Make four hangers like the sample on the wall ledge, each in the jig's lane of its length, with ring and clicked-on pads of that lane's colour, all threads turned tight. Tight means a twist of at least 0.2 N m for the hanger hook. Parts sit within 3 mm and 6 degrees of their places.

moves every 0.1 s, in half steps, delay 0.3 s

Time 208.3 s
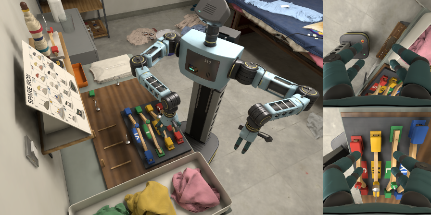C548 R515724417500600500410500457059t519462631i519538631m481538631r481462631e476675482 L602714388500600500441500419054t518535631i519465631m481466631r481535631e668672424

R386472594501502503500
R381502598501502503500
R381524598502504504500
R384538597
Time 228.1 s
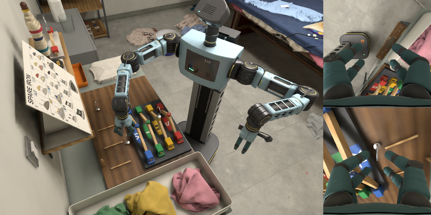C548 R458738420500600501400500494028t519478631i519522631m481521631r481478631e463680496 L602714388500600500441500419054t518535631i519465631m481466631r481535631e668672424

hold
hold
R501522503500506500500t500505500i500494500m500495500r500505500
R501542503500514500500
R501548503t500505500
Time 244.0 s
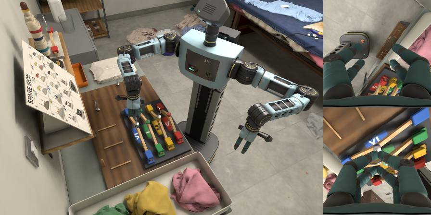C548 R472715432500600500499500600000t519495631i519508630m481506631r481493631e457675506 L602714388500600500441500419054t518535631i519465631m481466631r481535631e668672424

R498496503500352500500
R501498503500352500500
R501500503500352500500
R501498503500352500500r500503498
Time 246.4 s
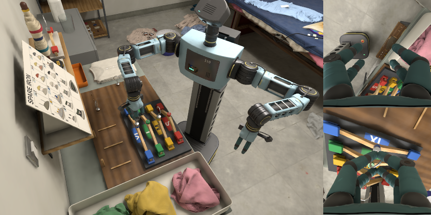C548 R472717432500600500440500580000t519495631i519507630m481506630r481493630e457675506 L602714388500600500441500419054t518535631i519465631m481466631r481535631e668672424

R498498503500632500500
R498494503500548500500
R498486503500454500500
R501480503500384500500
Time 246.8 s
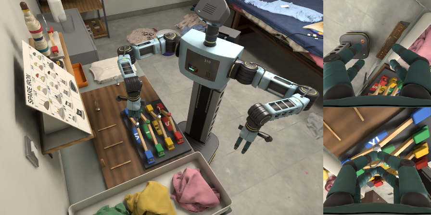C548 R473717432500600500524500597000t519494631i519507630m481506630r481493630e457675506 L602714388500600500441500419054t518535631i519465631m481466631r481535631e668672424

R501478503500360500500
R501480503500354500500
R501486503500352500500
R501490503500352500500
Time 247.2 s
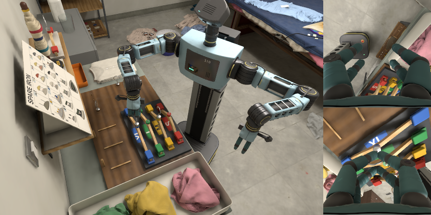C548 R472715432500600500500500600000t519495630i519508630m481506630r481493630e457675506 L602714388500600500441500419054t518535631i519465631m481466631r481535631e668672424

R500496504500352500500
R500498504500352500500i500497499
R498498503500352500500
R499498502500352500500
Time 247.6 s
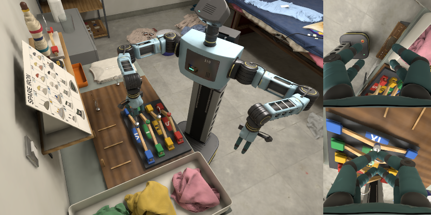C548 R472713432500600500422500562000t519495630i519508630m481506630r481493630e457673505 L602714388500600500441500419054t518535631i519465631m481466631r481535631e668672424

R499500502500354500500
R501502503500354500500
R501508503501352498500
R501516503501352498500
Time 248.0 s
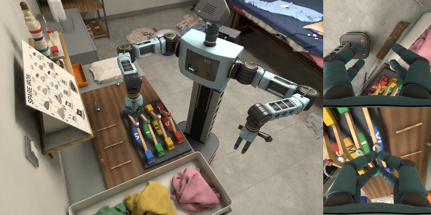C548 R472712432499600500403500478000t519495630i519508630m481506630r481493630e457673505 L602714388500600500441500419054t518535631i519465631m481466631r481535631e668672424

R501524503501360498500
R500520504498402499500
hold
R500502504500484500500
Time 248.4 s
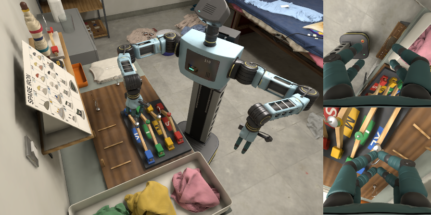C548 R472714432500600500456500410000t519495630i519508630m481506630r481493630e457673505 L602714388500600500441500419054t518535631i519465631m481466631r481535631e668672424

hold
hold
R499502502500550500500
R499504502500600500500
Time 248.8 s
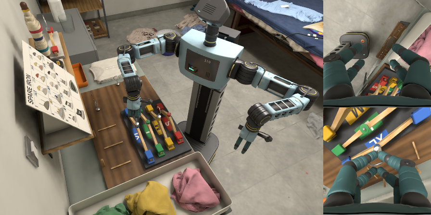C548 R472716432500600500487500401000t519495630i519508630m481506630r481493630e456674506 L602714388500600500441500419054t518535631i519465631m481466631r481535631e668672424

R501504503500636500500
R501502503500646500500i500496499
R501502503499648502500
R500502504499648502500i500497499
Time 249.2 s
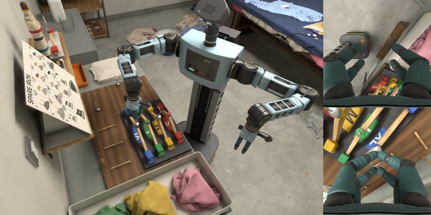C548 R472717432500600500454500411000t519495630i519508630m481506630r481493630e457674506 L602714388500600500441500419054t518535631i519465631m481466631r481535631e668672424

R500502504499648502500
R498500503498648499500
R498500503498648499500
R500500504500648500500
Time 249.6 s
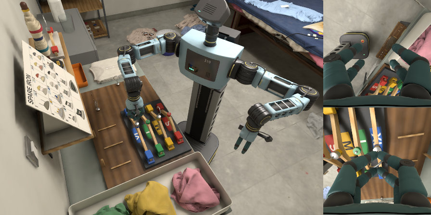C548 R473717432500600500402500481000t519494631i519507630m481506630r481493630e457675506 L602714388500600500441500419054t518535631i519465631m481466631r481535631e668672424

R500500504500648500500
R501500503500648500500
R501500503500648500500
R501500503500648500500i500498499
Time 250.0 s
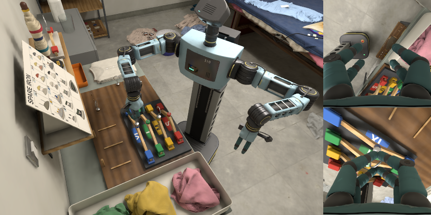C548 R472717432500600500424500565000t519494631i519507630m481506630r481493630e457676506 L602714388500600500441500419054t518535631i519465631m481466631r481535631e668672424

R500500504500648500500t500502499m500497499
R500500504500630500500e499494502
R500494504500548500500
R499486502500454500500
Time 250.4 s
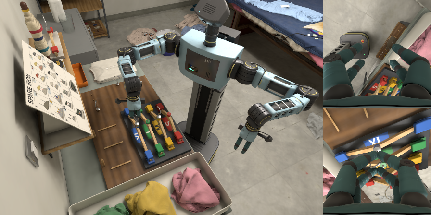C548 R472717432500600500503500600000t519494631i519507630m481506630r481493630e457677506 L602714388500600500441500419054t518535631i519465631m481466631r481535631e668672424

R499480502500386500500i500498499
R501478503500360500500
R501480503500352500500
R501484503500352500500
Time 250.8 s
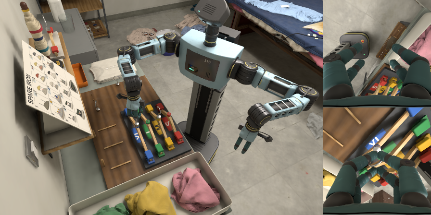C548 R472716432500600500521500598000t519494630i519508630m481506630r481493630e457676506 L602714388500600500441500419054t518535631i519465631m481466631r481535631e668672424

R500492504500352500500
R498496503500352500500
R498498503500352500500
R499498502498352499500
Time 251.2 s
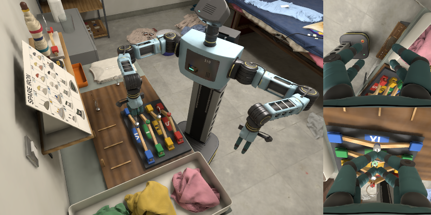C548 R473713432500600500429500571000t519494630i519508630m481506630r481493630e457674505 L602714388500600500441500419054t518535631i519465631m481466631r481535631e668672424

R501498503498354499500
R501500503500354500500
R500502504500352500500i500497499
R500508504500352500500
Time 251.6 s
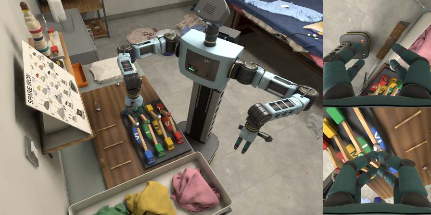C548 R472713432500600500400500500000t519494630i519508630m481506630r481493630e457673505 L602714388500600500441500419054t518535631i519465631m481466631r481535631e668672424

R501516503500352500500
R501524503500368500500
R499522502500446500500m500496499
R499516502500534500500
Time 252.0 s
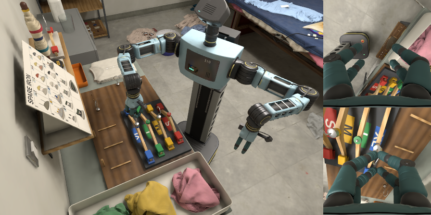C548 R472713432500600500437500422000t519494630i519508630m481506630r481493630e457673506 L602714388500600500441500419054t518535631i519465631m481466631r481535631e668672424

R501508503500600500500
R501504503500624500500
R500502504500630500500
R500500504500630500500
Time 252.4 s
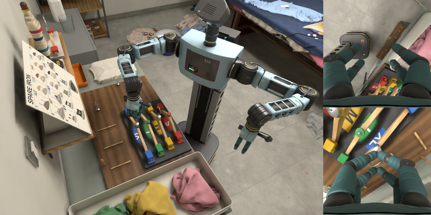C548 R472717432500600500457500410000t519494630i519507630m481506631r481493630e457675506 L602714388500600500441500419054t518535631i519465631m481466631r481535631e668672424

R500500504500630500500
R500500504500628500500
R500500504499628502500
R500500504499630502500
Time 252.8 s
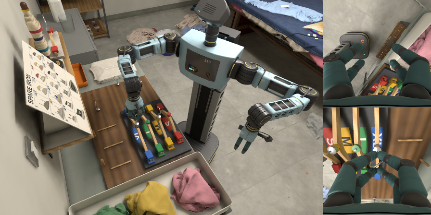C548 R472717432500600501403500476000t519494630i519507630m481506631r481493630e457676506 L602714388500600500441500419054t518535631i519465631m481466631r481535631e668672424

R501500503499630502500
R499500502498630499500
R499500502498630499500
R498500503500626500500m500497498
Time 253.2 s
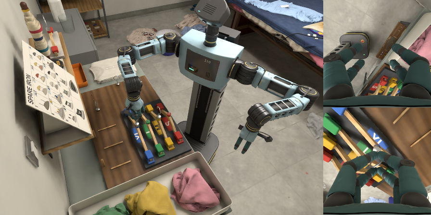C548 R472717432500600500414499551000t519494630i519507630m481506631r481493630e457676506 L602714388500600500441500419054t518535631i519465631m481466631r481535631e668672424

R500500504500608500500
R501500503500588500500
R501500503500574500500
R500500504500568500500
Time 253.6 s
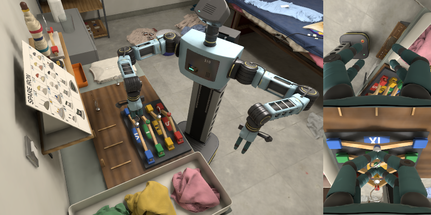C548 R472717432500600500465500594000t519494630i519507630m481506631r481493630e457677506 L602714388500600500441500419054t518535631i519465631m481466631r481535631e668672424

R500500504500566500500
R500500504500562500500
R501500503500544500500t500502499i500499499
Rr500502499
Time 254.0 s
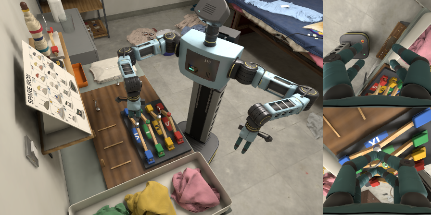C548 R472717432500600500510500599000t519494630i519507630m481507630r481494630e457677506 L602714388500600500441500419054t518535631i519465631m481466631r481535631e668672424

R500500504500492500500
hold
hold
hold
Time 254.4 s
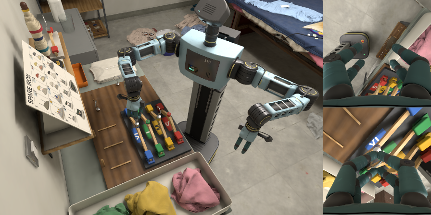C548 R473717432500600500532500595000t519494630i519507629m481507630r481494630e457678505 L602714388500600500441500419054t518535631i519465631m481466631r481535631e668672424

hold
R498490503500462500500t500501500i500499500m500497499r500502499
R498480503500430500500t500495500i500505501m500503500r500496500
R498462503498432499500t500486501i500512501m500512501r500488501
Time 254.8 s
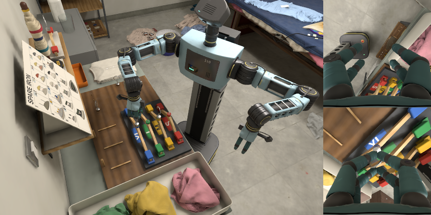C548 R473717432500600500527500596000t519494630i519507629m481507630r481493630e457678506 L602714388500600500441500419054t518535631i519465631m481466631r481535631e668672424

R493450507498458499500t500483501i500516501m500517501r500484501e497466501
R468454527500466500500i500513501m500514501e487466525
R437470550500458500500e480476551
R409500573500442500500t500498500i500502500m500503500r500497500e472494574
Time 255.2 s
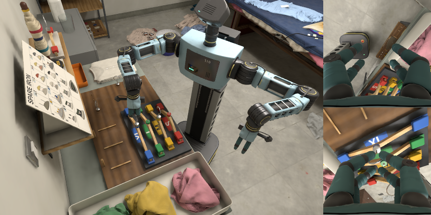C548 R472712432500600500492500600017t519483631i519516631m481515631r481485631e457675506 L602714388500600500441500419054t518535631i519465631m481466631r481535631e668672424

R393526584500432500500t500500499
R388544588500426500500r500501500
R388550588500424500500t500501500
R387552589500424500500i500499500m500499500
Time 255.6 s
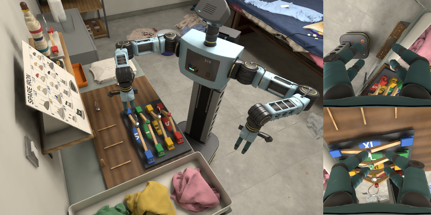C548 R461709440500600500467500595030t519477632i519523631m481523631r481477631e454672513 L602714388500600500441500419054t518535631i519465631m481466631r481535631e668671424

R387552589499424502500t500501500
R385552588501424503500t500501500
R387550589501424503500
R388550588502424501500
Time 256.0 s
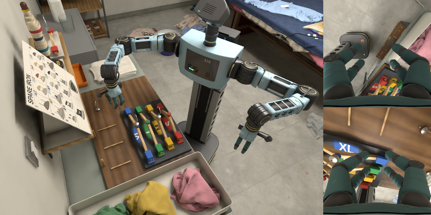C548 R441718455501600500429501570029t519477631i519523631m481522631r481478631e450675529 L601714388500600500441500419054t518535631i519465631m481466631r481535631e668672424

R389550586500424500500
R394548582499428502500
R405546575499436502500
R433544554501452503500
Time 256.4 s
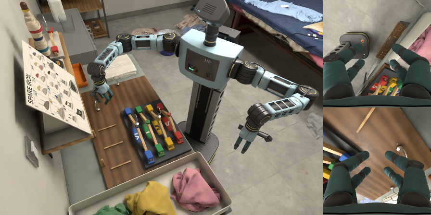C548 R420728470501600500405501532028t519478631i519522631m481522631r481478631e450677540 L601714388500600500441500419054t518535631i519465631m481466631r481535631e668672424

R461542532501472503500
R484530514501486503500
hold
hold
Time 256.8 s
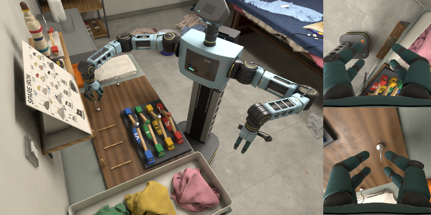C548 R405736482501600500400501496028t519478631i519522631m481522631r481478631e450678543 L601714388500600500441500419054t518535631i519465631m481466631r481535631e668672424

hold
hold
hold
R504498498
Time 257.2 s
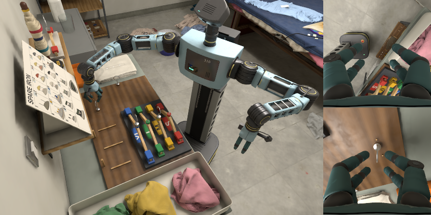C548 R403739483500600500400500493028t519478631i519522631m481522631r481478631e450679543 L601714388500600500441500419054t518535631i519465631m481466631r481535631e668672424

hold
R504498498
hold
hold
hold
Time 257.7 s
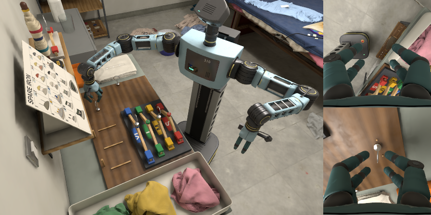C548 R404739482500600500400500493028t519478631i519522631m481522631r481478631e450679543 L601714388500600500441500419054t518535631i519465631m481466631r481535631e668672424

R499522502498504499500t500505500i500495500m500495500r500505500
R499542502498506499500
R499546502500506500500t500505500m500495500r500505500
R501536503t500505500i500495500m500495500r500505500
R501520503t500505500i500496500m500495500r500505500
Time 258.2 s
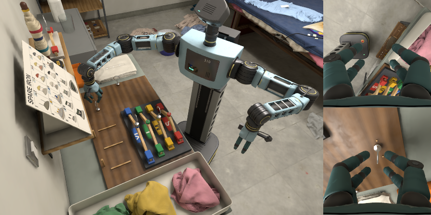C548 R403741482500600500400500494024t519480631i519520631m481520631r481480631e450680543 L601714388500600500441500419054t518535631i519465631m481466631r481535631e668672424

Rt500505500i500496500m500495500r500505500
Rt500505500i500495500m500495500r500505500
Rt500505500m500495500r500505500
Rt500505500i500496500m500495500r500505500
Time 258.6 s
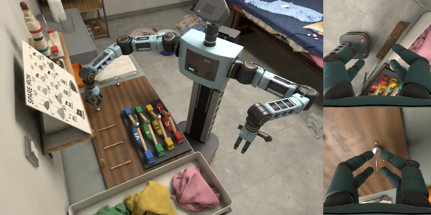C548 R403747482500600500400500496011t519487631i519515631m481514631r481486631e451682542 L601714388500600500441500419054t518535631i519465631m481466631r481535631e668672424

Rt500505500i500495500m500495500r500505500
Rt500504500m500495500r500505500
Rt500502499i500498499m500497499r500503499
Ri500497498m500496498r500503498
